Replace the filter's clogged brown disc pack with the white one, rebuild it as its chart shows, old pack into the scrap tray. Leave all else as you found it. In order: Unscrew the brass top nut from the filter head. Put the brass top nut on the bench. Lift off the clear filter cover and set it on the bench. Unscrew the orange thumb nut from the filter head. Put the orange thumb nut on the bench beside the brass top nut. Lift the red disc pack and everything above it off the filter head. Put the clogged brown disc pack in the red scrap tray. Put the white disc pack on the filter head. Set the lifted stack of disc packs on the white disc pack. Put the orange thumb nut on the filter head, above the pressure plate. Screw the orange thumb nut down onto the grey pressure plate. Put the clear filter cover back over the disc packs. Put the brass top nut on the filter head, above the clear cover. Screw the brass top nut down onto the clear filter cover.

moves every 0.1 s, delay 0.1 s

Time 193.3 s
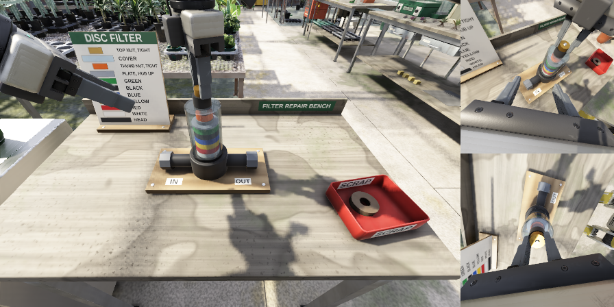C544 R485546339500600500542500409027e543495297 L452542327550571550570500429065e371524257 E500543

R500500499500508500500
R500500499500508500500
R500500499500507500500
R500500500500507500500
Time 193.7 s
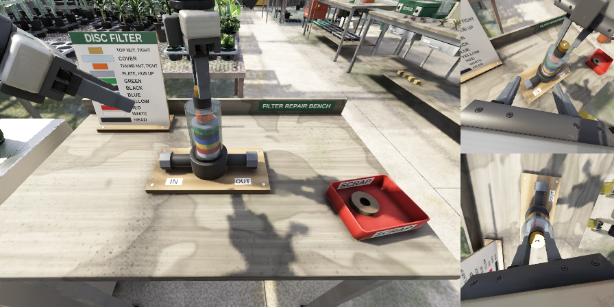C544 R485546339500600500531500405027e543494296 L452542327550571550570500429065e371524257 E500543

R500500500500509500500
R500500500500515500500e498495497
R500500499500520500500
R500500499500523500500
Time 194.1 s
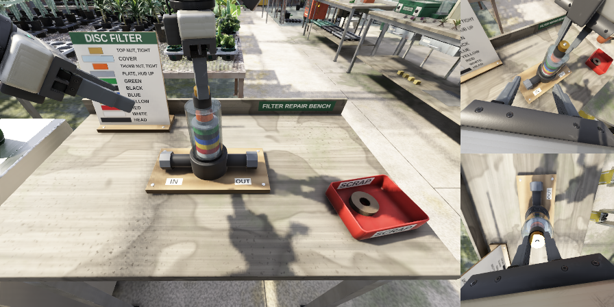C544 R485546339500600500516500401027e542493296 L452542327550571550570500429065e371524257 E500543

R500500500500497500500
hold
hold
hold
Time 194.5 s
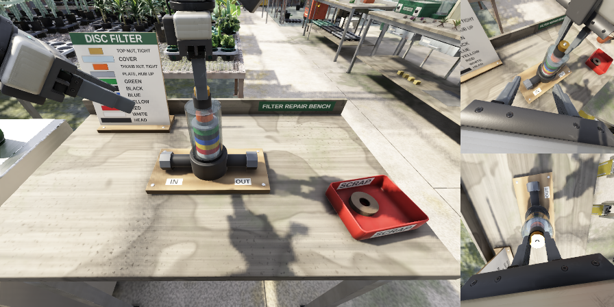C544 R484546339500600500509500400027e542494296 L452542327550571550570500429065e371524257 E500543

hold
R500500500500476500512e501502501
R500500500500453500500
R500500500500445500500
R500500500500451500481e503506504
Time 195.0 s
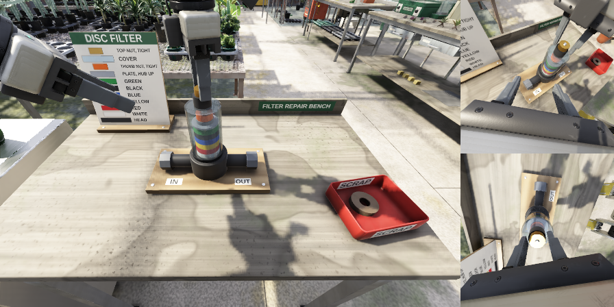C544 R484546339500600500543500410039e543495297 L452542327550571550570500429065e371524257 E500543

R500500500500482500500
R500500500500516500500
R500500500500532500500
R500500500500535500500e497494496
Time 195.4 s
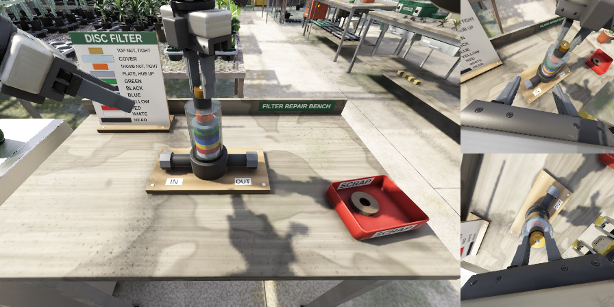C544 R485546339500600500567500426028e543496298 L452542327550571550570500429065e371524257 E500543

R500500500500535500500
R500500500500533500500
R500500500500521500500
R500500500
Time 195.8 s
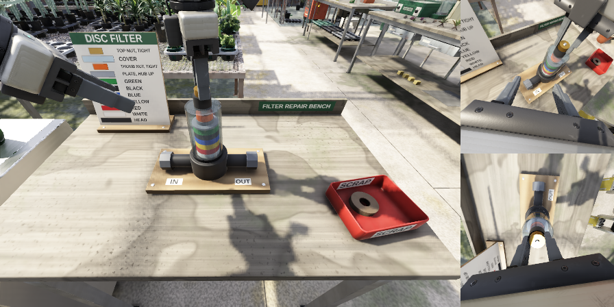C544 R485546340500600500522500402029e542494296 L452542327550571550570500429065e371524257 E500543

hold
hold
R500500500500508500500
R500500500500516500500
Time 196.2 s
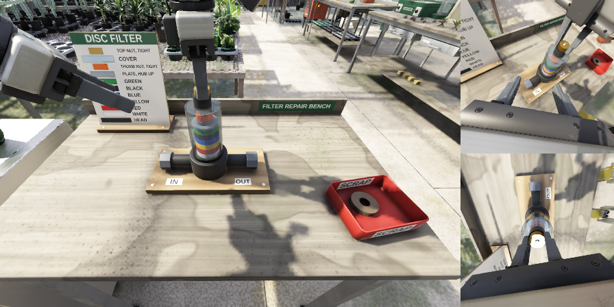C544 R484546339500600500515500401028e542494296 L452542327550571550570500429065e371524257 E500543

R500500500500519500490e498495496
R500500500500518500500
R500500500500513500500
hold
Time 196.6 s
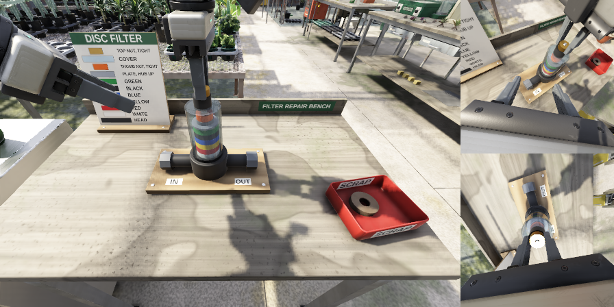C544 R485546339500600500491500400027e541492295 L452542327550571550570500429065e371524257 E500543

hold
hold
hold
R500500500500502500525
hold
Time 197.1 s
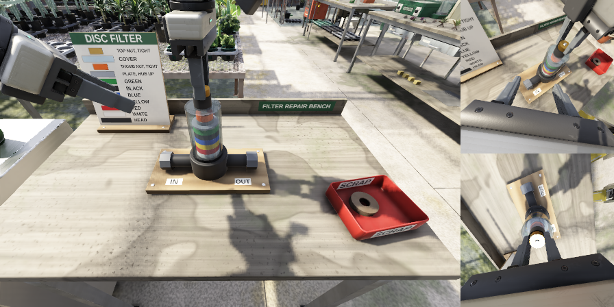C544 R484546339500600500488500401027e541492295 L452542327550571550570500429065e371524257 E500543

hold
hold
R500492500
R500479500
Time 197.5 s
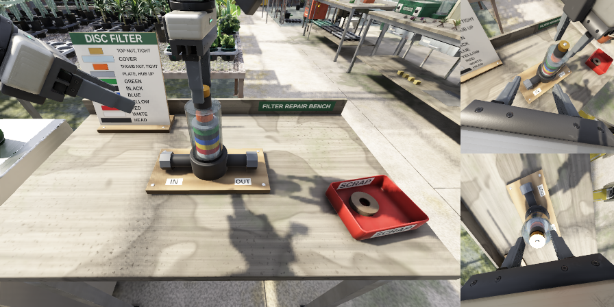C544 R485546339500600500486500401052e541492295 L452542327550571550570500429065e371524257 E500543

R503469497500496500500
R510465493500488500500
R518467489500483500500e516484490
R525473483500482500500
